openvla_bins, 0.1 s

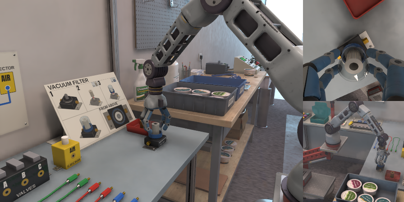R 17 112 980, 0 96 27, 88 -13 46, 52, tips 19 -34 147, 18 34 146, -18 34 146, -18 -34 146. Camera 451, -1 -96 -27

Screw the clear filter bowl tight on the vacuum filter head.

128 128 128 128 88 117 105 128 128 128 128 128 128 128 128 128 128 128 128
